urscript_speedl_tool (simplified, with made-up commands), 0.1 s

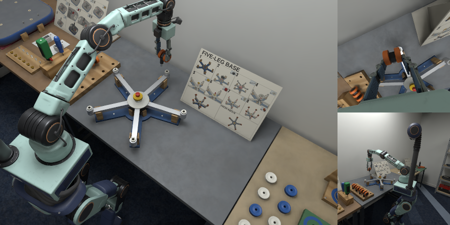R 4 884 1021, -1 100 0, 72 1 -70, 52. Base. Camera 1091, 3 80 59, 100 -4 0

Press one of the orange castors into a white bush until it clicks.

speedl(in_tool([0.013, 0.050, 0.063, -0.06, 0.02, -0.16]), a=5)
rq_move(175)
set_base([0.000, 0.000, 0.00])
